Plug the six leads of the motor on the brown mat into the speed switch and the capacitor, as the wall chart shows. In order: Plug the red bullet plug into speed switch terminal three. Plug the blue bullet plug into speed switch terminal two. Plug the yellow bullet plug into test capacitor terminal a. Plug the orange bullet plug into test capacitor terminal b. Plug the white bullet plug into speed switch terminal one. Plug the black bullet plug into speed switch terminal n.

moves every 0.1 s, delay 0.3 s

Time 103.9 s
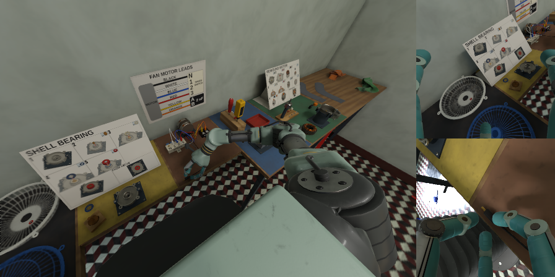C548 R477663334445574462562567542022t500481646i517509647m483510647e574597339 L359579214502525597598479504142t500582647i571459647m429459647e411607141 E467548

hold
R500499501
hold
hold
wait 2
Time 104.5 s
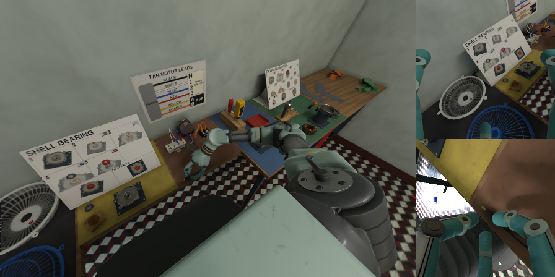C548 R477663334445574462562567542022t500481646i517509647m483510647e574597339 L359579214502525597598479504142t500582647i571459647m429459647e411607141 E467548

R495502497500499500500
R491506494500497500500
R490510493
R493513495
R497515498
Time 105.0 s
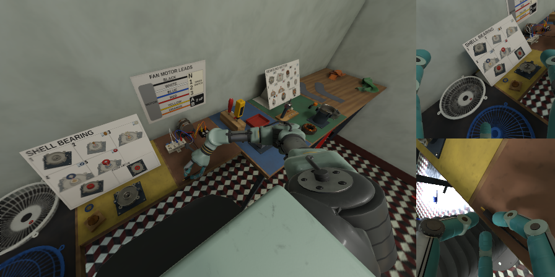C548 R476663334445574462561567542022t500481646i517509647m483510647e572598339 L359579214502525597598479504142t500582647i571459647m429459647e411607141 E467548

R499514499
R501510500
hold
Ri501504501m501504501
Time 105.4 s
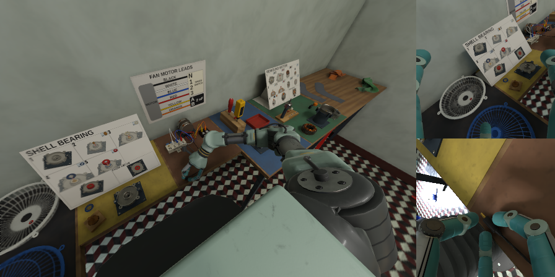C548 R473668333446574461560567543022t500481646i516509646m483509646e570601338 L359579214502525597598479504142t500582647i571459647m429459647e411607141 E467548

Ri502506502
Ri502507502m500506502
hold
Rt500496500i484494492m515496494
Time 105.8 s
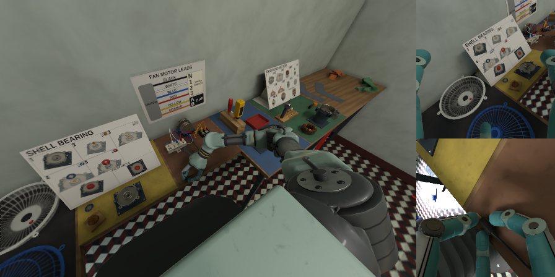C547 R473669334446574461560567543020t500481646i515505645m483505645e569601338 L359579215502525597598479504142t500582647i571459647m429459647e411607141 E467548

Ri483494491m516495493
Ri485494492m514496494
Ri491499496m509502498
hold
Rm508504499
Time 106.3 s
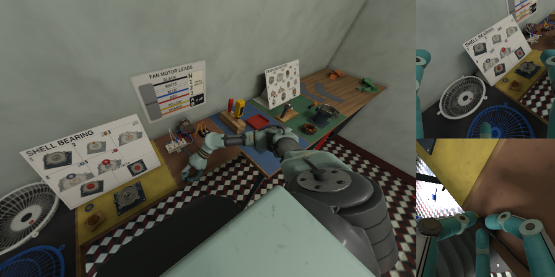C548 R473670333446575461561567543014t500477646i510501642m488501643e569602338 L359579214502525597598479504142t500582647i571459647m429459647e411607141 E467548

hold
hold
hold
hold
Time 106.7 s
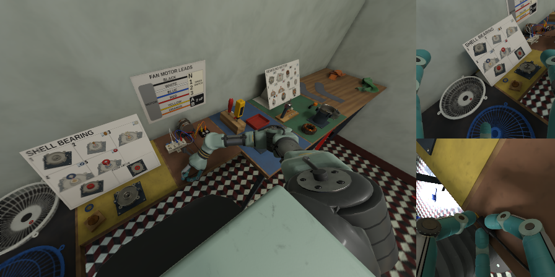C548 R473670333446574461560567543014t500477646i510502643m488501644e569602338 L359579214502525597598479504142t500582647i571459647m429459647e411607141 E467548

Rt500508500i505507504m498507503
Rt500505500i503505503m500505502
Rt500507497i494500499m508501498
Rt500511493i485495492m517495491
Rt500516490i478491485m523491484
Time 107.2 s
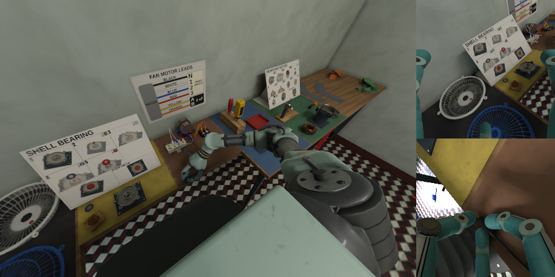C548 R473669333446574461560567543013t500481647i511503644m488502644e569602338 L359579214502525597598479504142t500582647i571459647m429459647e411607141 E467548

Rt500512493m523492485
Rt500508495
Rt500507497
R501497498t500506497i479494487m522494486
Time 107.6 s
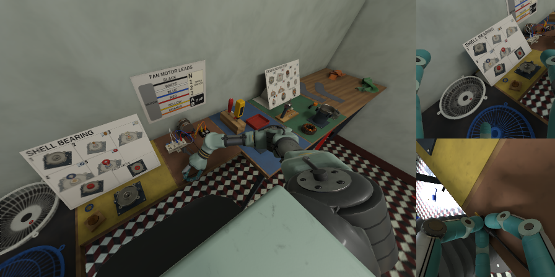C548 R473669333446574461560567543005t500490641i510501643m489500643e569602338 L359579214502525597598479504142t500582647i571459647m429459647e411607141 E467548

R501491498
R501481499
R500469500502498500500
R498461503507495498500i479495486m522495486
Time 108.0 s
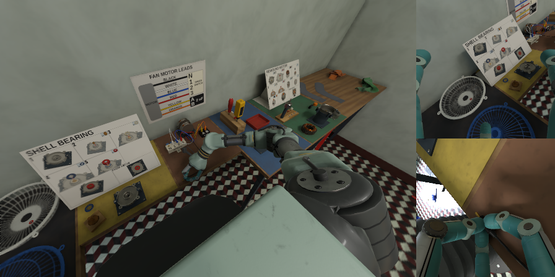C548 R473669333446574461560567543003t500491641i510500643m490500643e569602338 L359579214502525597598479504142t500582647i571459647m429459647e411607141 E467548

R495459506514491495500t500506496
R490462511521487492500i479495487
R485469516526484490500
R481476521529482489500
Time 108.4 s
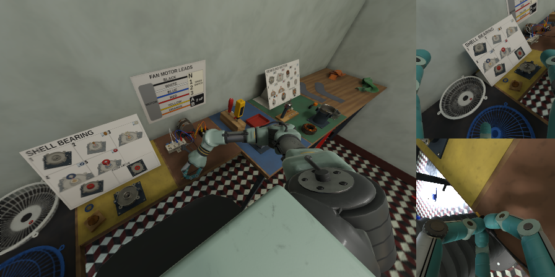C548 R473660333448576462560565547003t500491641i510500643m490500643e570595341 L359579214502525597598479504142t500582647i571459647m429459647e411607141 E467548

R478482524530481489500
R477487526531480488500
R477490526531480488500
R477492527532481488500
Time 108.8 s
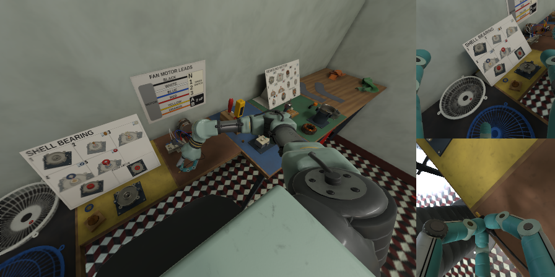C548 R468652339462590478555542572003t500492640i510500643m490500643e559587348 L359579214502525597598479504142t500582647i571459647m429459647e411607141 E467548

R476493528531481489500
R476494529531481489500
R476495530531481489500
R476497530531481489500
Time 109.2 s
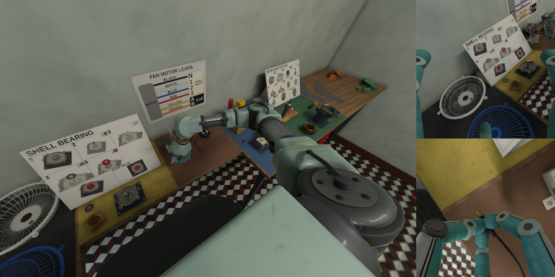C548 R461649348476597503540507591003t500492640i510500643m490500643e544582350 L359579214502525597598479504142t500582647i571459647m429459647e411607140 E467548

R476498531531481489500
R476500533531481489500
R477501535531481489500
R479505537529482489500
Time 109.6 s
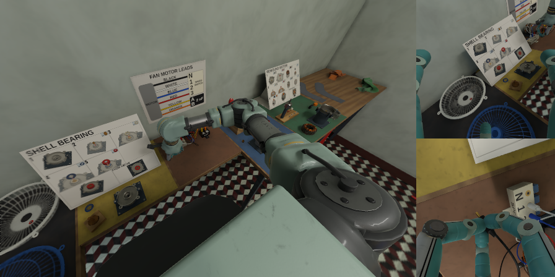C548 R453648359484594531519472594003t500492640i510500643m490500643e530580350 L359579214502525597598479504142t500582647i571459647m429459647e411607141 E467548

R482508536526484491500
R486514532521487493500
R491520524514491495500m522496486
R495521516509494497500
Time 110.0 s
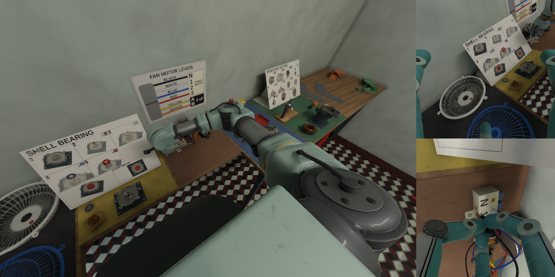C548 R446649371486581558495441581003t500492640i510500643m490500643e521583347 L359579214502525597598479504142t500582647i571459647m429459647e412607141 E467548

hold
Rt500505497
R502501500
Ri478495486
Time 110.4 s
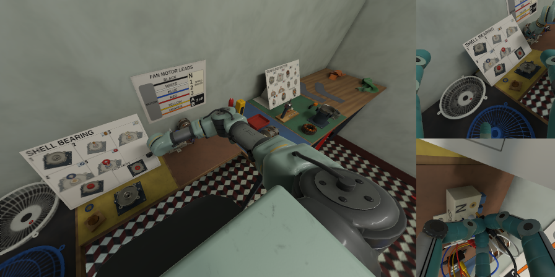C548 R442654379484571568483430569003t500492640i510500643m490500643e517587344 L359579214502525597598479504142t500582647i571459647m429459647e412607140 E467548

hold
hold
hold
hold
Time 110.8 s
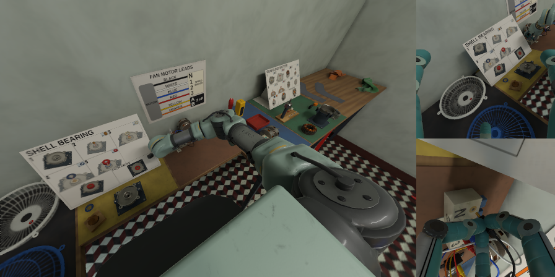C548 R442655379483570569483429568003t500492640i510501643m490500643e518588344 L359579214502525597598479504142t500582647i571459647m429459647e412607141 E467548

Rt500507497i478493486m523493486
R501499499
R500501498501499499500
R500504498501498498500t500508496i477492486m523492485
R500504499m524492485
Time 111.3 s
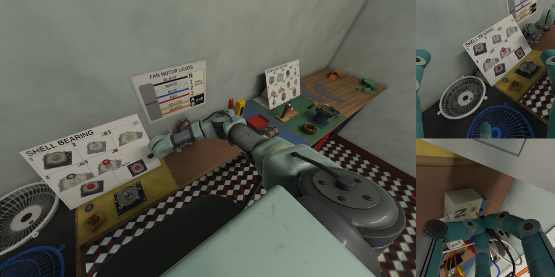C548 R442655379483570569483429568003t500492640i510500643m490500643e518588344 L359579214502525597598479504142t500582647i571459647m429459647e412607141 E467548

R501504501i477492485
R502502502t500509495m524492484
R503502502i476492484
R502502501
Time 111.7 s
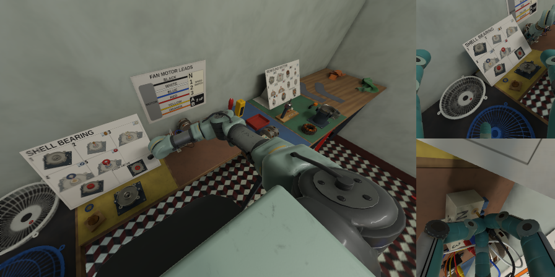C548 R442657379483570569480429567002t500492641i510500644m490500644e517589343 L359579214502525597598479504142t500582647i571459647m429459647e412607141 E467548

R502503500
hold
hold
R502498499
